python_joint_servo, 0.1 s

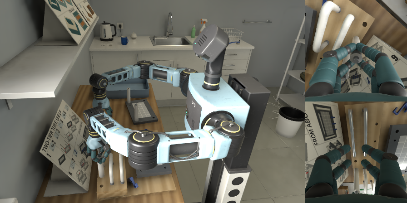R joints 87 46 -84 90 -92 94 44, 523 -223 200, 0 0 -100, -100 0 0, 22, tips 19 -19 131, 19 19 131, -19 19 131, -19 -19 131. L joints 93 14 -99 74 -85 83 92, 520 24 163, 0 0 -100, 85 53 0, 0, tips 19 6 132, 19 -7 132, -19 -7 131, -19 7 131. Torso joints 721. Base. Camera 387 761 859, -11 -86 -49, -99 12 2
right.servo_j([1.524, 0.798, -1.470, 1.568, -1.607, 1.637, 0.770])
right.gripper.move(0.022)
right.move_thumb(0.019, -0.019, 0.131)
right.move_index(0.019, 0.019, 0.131)
right.move_middle(-0.019, 0.019, 0.131)
right.move_ring(-0.019, -0.019, 0.131)
left.servo_j([1.625, 0.238, -1.725, 1.300, -1.484, 1.446, 1.614])
left.gripper.move(0.000)
left.move_thumb(0.019, 0.006, 0.132)
left.move_index(0.019, -0.007, 0.132)
left.move_middle(-0.019, -0.007, 0.131)
left.move_ring(-0.019, 0.007, 0.131)
torso.move(0.721)
base.move(0.000, 0.000, 0.000)

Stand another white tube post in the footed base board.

left.servo_j([1.625, 0.235, -1.725, 1.297, -1.483, 1.447, 1.613])
left.gripper.move(0.001)
left.move_thumb(0.018, -0.003, 0.127)
left.move_index(0.019, 0.008, 0.125)
left.move_middle(-0.019, 0.006, 0.125)
left.move_ring(-0.019, -0.006, 0.125)
